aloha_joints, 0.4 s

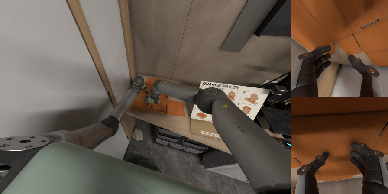R joints 79 -9 -115 51 -49 -9 57, 645 99 25, 33 13 -93, -12 99 10, 58, tips 0 -39 145, 23 38 146, 0 37 146, -23 37 146. L joints 31 5 -14 71 10 -72 -32, 743 241 60, 50 15 -85, -74 60 -32, 46, tips 0 33 145, 23 -31 147, 0 -31 147, -23 -31 147. Torso joints 918. Base. Camera 124 19 716, 62 17 -76, 26 -97 0
[0.537, 0.092, -0.252, 1.234, 0.179, -1.252, -0.565, 0.36, 0.000, 0.033, 0.145, 0.023, -0.031, 0.147, 0.000, -0.031, 0.147, -0.023, -0.031, 0.147, 1.380, -0.149, -2.004, 0.897, -0.861, -0.150, 0.994, 0.46, 0.000, -0.039, 0.145, 0.023, 0.038, 0.146, 0.000, 0.037, 0.146, -0.023, 0.037, 0.146, 0.918, 0.000, 0.000, 0.000]

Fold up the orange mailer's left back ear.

[0.534, 0.144, -0.266, 1.167, 0.184, -1.187, -0.560, 0.37, 0.000, 0.033, 0.145, 0.023, -0.031, 0.146, 0.000, -0.031, 0.147, -0.023, -0.031, 0.147, 1.347, -0.153, -2.021, 0.860, -0.822, -0.136, 0.969, 0.50, 0.000, -0.043, 0.146, 0.023, 0.038, 0.148, 0.000, 0.037, 0.146, -0.023, 0.037, 0.146, 0.917, 0.000, 0.000, 0.000]
